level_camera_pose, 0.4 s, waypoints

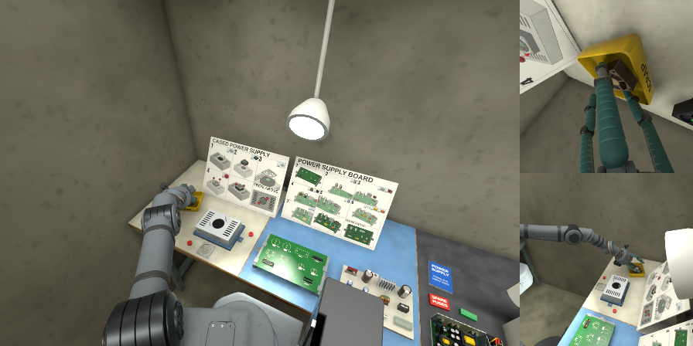R -368 843 810, -13 67 73, 12 74 -66, 70. Base. Camera 886, 0 65 76, 100 0 0
R408711453487567573512574434070 B500500500

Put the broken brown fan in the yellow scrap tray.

R408711453486567573513574434080 B499500500
